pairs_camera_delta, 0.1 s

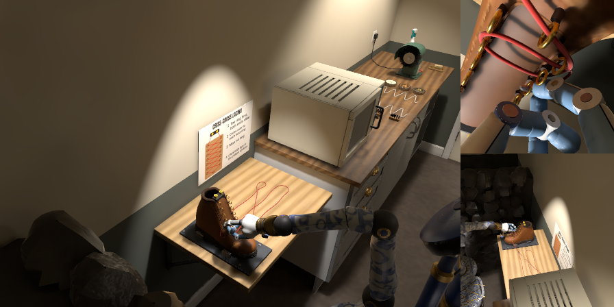R -6 286 1582, -78 13 62, -49 50 -72, 14, tips 0 28 103, 7 0 145, -8 6 147. Base. Camera 2038, 5 -84 -54

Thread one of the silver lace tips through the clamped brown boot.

position x=+0 y=+0 z=+1 rotation rx=+0.1 ry=+0.2 rz=+0.0 grip=+2 thumb thumb_x=+0 thumb_y=-1 thumb_z=-2 index index_x=+6 index_y=+10 index_z=+2 middle middle_x=+3 middle_y=-6 middle_z=-1 | base forward=+0 left=+0 turn_left=+0.0
